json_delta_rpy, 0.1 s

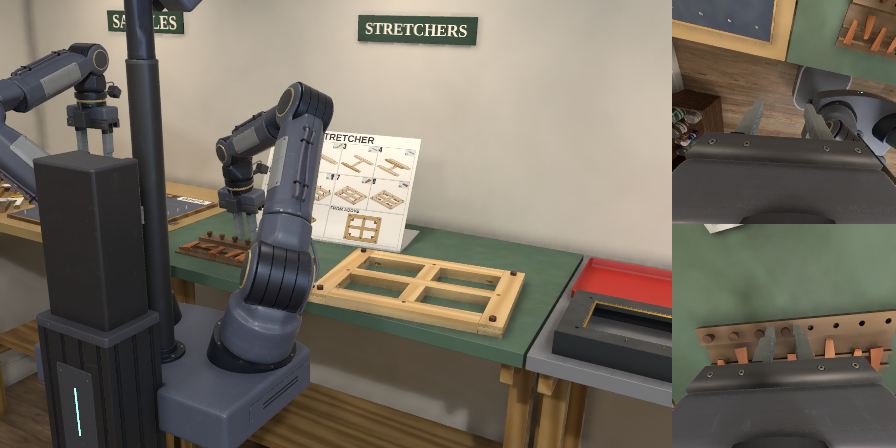R 416 133 43, 17 -1 -99, 1 -100 1, 26. L 202 399 240, 0 0 -100, 12 -99 0, 59. Base. Camera -839 -816 560, 83 46 -30, 49 -87 2

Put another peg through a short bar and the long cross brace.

{"right": {"position": {"x": -0.1, "y": 0.1, "z": -0.6}}}
